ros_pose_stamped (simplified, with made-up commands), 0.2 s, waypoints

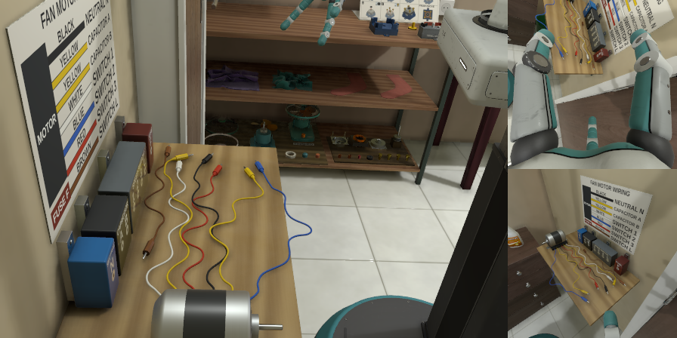R 457 -176 289, 44 76 -48, 81 -56 -15, 158, tips 0 -90 147, 85 -28 147, 53 73 147, -53 73 147, -85 -28 147. Base. Camera 408 949 556, 10 -84 -53, -99 -16 7
pose: {position: {x: 0.4575, y: -0.1759, z: 0.2886}, orientation: {x: -0.778, y: -0.365, z: -0.421, w: 0.291}}
gripper: {position: 0.1581}
thumb: {thumb_x: 0.0000, thumb_y: -0.0898, thumb_z: 0.1467}
index: {index_x: 0.0855, index_y: -0.0279, index_z: 0.1467}
middle: {middle_x: 0.0528, middle_y: 0.0728, middle_z: 0.1467}
ring: {ring_x: -0.0528, ring_y: 0.0728, ring_z: 0.1467}
little: {little_x: -0.0855, little_y: -0.0279, little_z: 0.1467}
base: {forward: 0.0000, left: 0.0000, turn_left: 0.000}

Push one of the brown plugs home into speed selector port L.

pose: {position: {x: 0.4590, y: -0.1758, z: 0.2880}, orientation: {x: -0.778, y: -0.365, z: -0.421, w: 0.291}}
base: {forward: 0.0364, left: 0.0160, turn_left: 0.091}
